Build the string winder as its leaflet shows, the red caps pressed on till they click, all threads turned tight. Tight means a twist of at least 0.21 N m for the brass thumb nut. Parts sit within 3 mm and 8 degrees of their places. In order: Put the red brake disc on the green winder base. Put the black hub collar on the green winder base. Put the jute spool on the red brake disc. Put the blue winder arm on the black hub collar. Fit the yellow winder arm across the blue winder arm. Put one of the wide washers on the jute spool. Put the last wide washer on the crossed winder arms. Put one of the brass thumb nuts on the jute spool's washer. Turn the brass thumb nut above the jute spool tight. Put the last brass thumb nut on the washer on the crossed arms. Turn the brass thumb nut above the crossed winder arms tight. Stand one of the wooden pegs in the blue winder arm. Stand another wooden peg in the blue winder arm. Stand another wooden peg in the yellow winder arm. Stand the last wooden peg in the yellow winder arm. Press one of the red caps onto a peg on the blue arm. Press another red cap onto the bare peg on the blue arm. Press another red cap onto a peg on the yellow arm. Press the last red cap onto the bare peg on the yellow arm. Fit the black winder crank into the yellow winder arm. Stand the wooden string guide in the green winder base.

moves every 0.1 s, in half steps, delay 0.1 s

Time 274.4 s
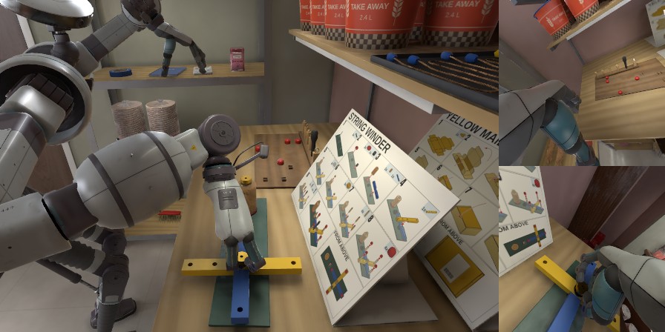C528 R497612355500600500517500401001t512542633i539572636m509555587e396574320 L441550530500600500409500459119t521514652i530370654m506370654e375504627

Rt508503498i494496497
Rt509503498i494496497
Rt509504498i493496497
Rt510504498i494496497
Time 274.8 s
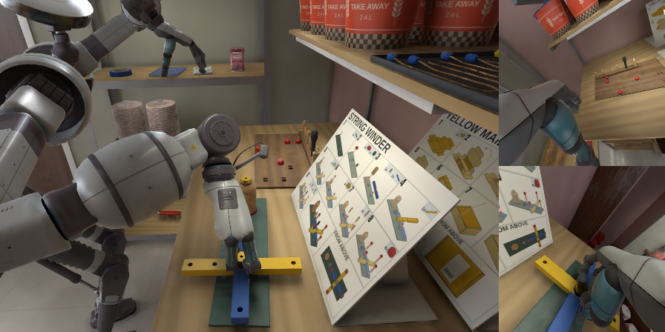C528 R497612355500600500517500401007t517538634i534575636m509555587e396574320 L441550530500600500409500459119t521514652i530370654m506370654e375504627

Rt509505497i494495497
Rt508506497
Rt504499499i497501499
Rt502498500i499503500
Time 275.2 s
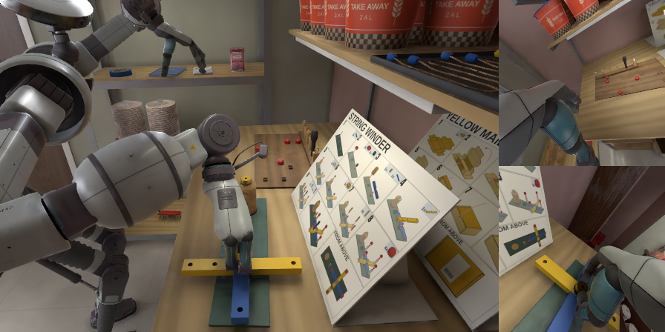C528 R497612355501600500517500401010t524536634i527577636m509555587e396574320 L441550530500600500409500459119t521514652i530370654m506370654e375504627

Rt501497500i500504500
Rt498498500i504503500
Rt492500500i509500500
Rt487502500i513496500
